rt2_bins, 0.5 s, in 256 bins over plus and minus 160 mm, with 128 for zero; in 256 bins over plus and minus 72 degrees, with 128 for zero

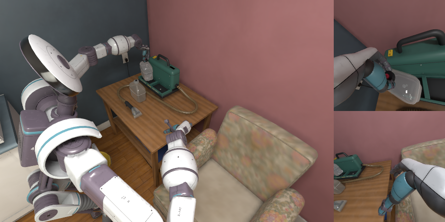R 610 -193 984, 8 71 -70, 99 -12 -1, 119, tips 22 -14 152, 30 130 153, 6 131 154. L 952 674 994, -1 -1 -100, -86 -52 1, 35, tips 22 -29 153, 30 -82 154, 6 -87 154. Base. Camera 119 -726 1797, 45 57 -68, 79 -62 0

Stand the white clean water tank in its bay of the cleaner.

0 128 128 128 128 128 128 0 128 128 128 128 128 128 128 128 128 135 127 123 129 127 145 212 128 128 128 128 128 128 128 128 128 128 128 128
